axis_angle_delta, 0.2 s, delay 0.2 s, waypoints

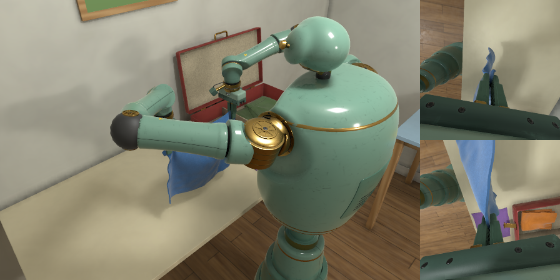R 433 -66 360, 0 0 -100, 100 1 0, 3. L 426 266 360, -1 2 -100, 100 -7 -1, 5. Base. Camera -373 741 1037, 63 -53 -57, -67 -74 -4

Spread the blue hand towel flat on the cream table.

right position: 0.0 0.0 -0.1; rotation: 0.88 -0.44 0.16 0.6; gripper: 0.0
left position: 0.1 0.0 -0.1; rotation: -0.07 -0.01 1.00 0.1; gripper: 0.0
base: 0.0 0.0 0.0
